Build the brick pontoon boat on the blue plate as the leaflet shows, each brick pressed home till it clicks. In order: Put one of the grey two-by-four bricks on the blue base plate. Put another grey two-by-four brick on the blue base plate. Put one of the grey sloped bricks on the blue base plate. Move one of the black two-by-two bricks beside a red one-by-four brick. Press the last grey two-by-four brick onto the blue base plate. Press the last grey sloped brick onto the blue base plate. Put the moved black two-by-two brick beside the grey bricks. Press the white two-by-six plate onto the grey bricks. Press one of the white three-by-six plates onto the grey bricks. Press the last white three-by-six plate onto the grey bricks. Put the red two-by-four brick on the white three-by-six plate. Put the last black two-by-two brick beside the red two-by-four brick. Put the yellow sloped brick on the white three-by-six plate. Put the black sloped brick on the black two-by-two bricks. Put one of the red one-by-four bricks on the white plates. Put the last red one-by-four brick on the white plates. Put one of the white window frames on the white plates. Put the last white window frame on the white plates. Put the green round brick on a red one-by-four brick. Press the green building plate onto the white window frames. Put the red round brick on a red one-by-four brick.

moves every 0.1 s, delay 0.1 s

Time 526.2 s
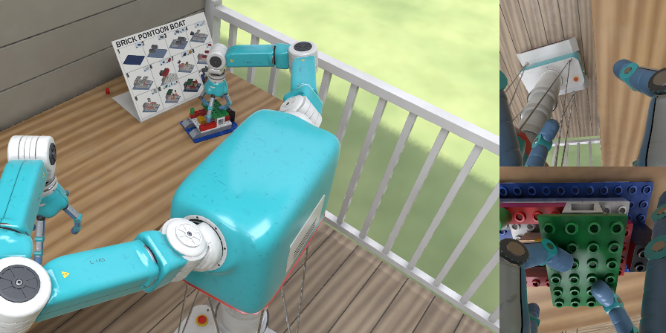C544 R495766599501600499597499477027t500480611i582500620m500520611r424500622e564697584 L419711408500600500400500501073t500543623i594500611m500457623r407500611e433661337

Rt500502499i501500499m500496498
Rt500500501i501500500m500499500
Rt500498500m500502500
Rt500497500i501500499m500503500
Rt500497500m500504500
Rr499500499
Rt500498500r498500499
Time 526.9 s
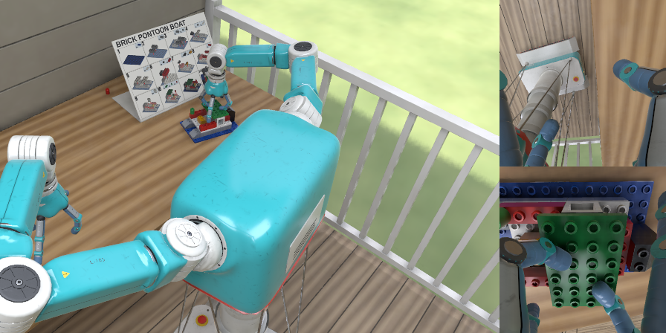C544 R495766599501600499597499477031t500478611i582500619m500522611r424500622e564697584 L419711408500600500400500501073t500543623i594500611m500457623r407500611e433662337

Rm500502500
R500495500t500498501m500502501r498500499
R500486499t500498501m500502501
R500484499500506500500t500492501i505500497m500509501r493500496
R500490500500516501500t500489505i510500493m500516509r488500493
